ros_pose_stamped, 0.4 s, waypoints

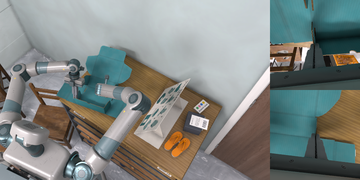R 667 -88 76, 53 -1 -85, 2 -100 2, 2. L 524 141 67, -36 -5 -93, 7 -100 2, 2. Base. Camera -111 -580 1544, 49 21 -85, 39 -92 0
right_pose: {position: {x: 0.6670, y: -0.0880, z: 0.0763}, orientation: {x: 0.962, y: 0.011, z: 0.273, w: 0.006}}
right_gripper: {position: 0.0021}
left_pose: {position: {x: 0.5240, y: 0.1407, z: 0.0669}, orientation: {x: 0.982, y: 0.035, z: -0.186, w: 0.016}}
left_gripper: {position: 0.0022}
base: {forward: 0.0000, left: 0.0000, turn_left: 0.000}

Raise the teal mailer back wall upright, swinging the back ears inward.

right_pose: {position: {x: 0.6428, y: -0.0874, z: 0.0643}, orientation: {x: 0.899, y: 0.010, z: 0.437, w: -0.004}}
right_gripper: {position: 0.0000}
left_pose: {position: {x: 0.5267, y: 0.1439, z: 0.0571}, orientation: {x: 0.983, y: 0.042, z: -0.177, w: 0.004}}
left_gripper: {position: 0.0000}
